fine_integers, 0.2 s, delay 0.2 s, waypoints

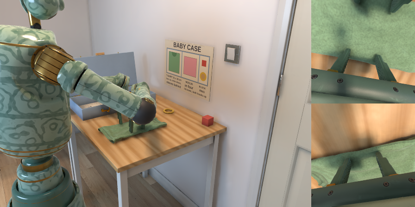R 453 -94 31, 0 20 -98, -100 1 0, 59. L 456 18 30, -1 -19 -98, -100 3 0, 59. Base. Camera -121 -1056 592, 54 76 -36, 81 -58 0
45263,-9364,3115,-21073,21263,2112,5859,45572,1825,2976,20916,-21497,1941,5873,0,0,0

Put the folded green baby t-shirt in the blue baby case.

45315,-9459,2388,-21195,21126,2124,5859,45606,1938,2417,21037,-21396,1968,5873,15,17,5
